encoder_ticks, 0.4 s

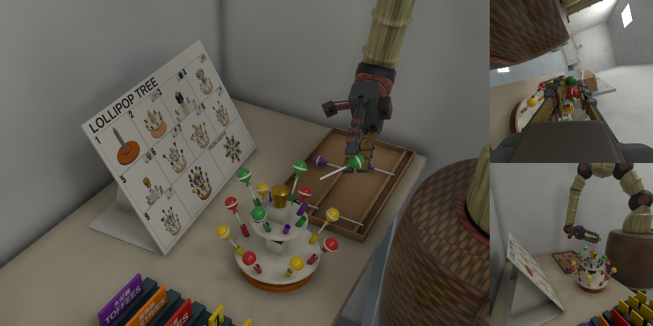R joints 34 34 41 95 33 94 113, 318 -9 228, -39 92 -9, 23 19 95, 26. Torso joints 334. Base. Camera -51 712 788, 53 -61 -59, -76 -65 0
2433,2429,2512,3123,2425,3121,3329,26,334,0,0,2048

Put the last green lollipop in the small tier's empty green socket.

2464,2344,2529,3226,2500,3024,3462,21,334,0,0,2048
